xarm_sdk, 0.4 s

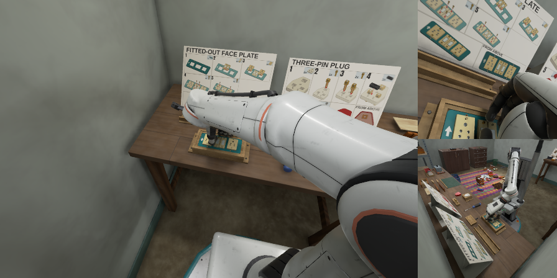R 505 230 52, 0 1 -100, 92 -40 0, 3, tips 24 49 154, 25 85 156, 9 61 105, -14 57 93, -30 55 85. Base. Camera 17 173 606, 65 13 -75, 20 -98 0
arm.set_servo_cartesian([504.9, 230.1, 52.2, 180.0, -0.4, 66.6])
arm.set_gripper_position(19)
arm.move_thumb(24.0, 48.7, 154.3)
arm.move_index(25.3, 84.9, 156.1)
arm.move_middle(8.9, 61.2, 105.0)
arm.move_ring(-13.7, 56.7, 93.5)
arm.move_little(-30.1, 55.2, 84.6)
base.move(0.0, 0.0, 0.0)

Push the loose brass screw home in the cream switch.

arm.set_servo_cartesian([505.0, 230.7, 44.8, 180.1, -0.4, 66.6])
arm.set_gripper_position(16)
arm.move_thumb(24.1, 48.8, 154.3)
arm.move_index(25.7, 83.7, 155.9)
arm.move_middle(8.8, 61.6, 104.9)
arm.move_ring(-13.7, 57.2, 93.2)
arm.move_little(-30.1, 55.7, 84.2)
base.move(0.1, 0.0, 0.0)
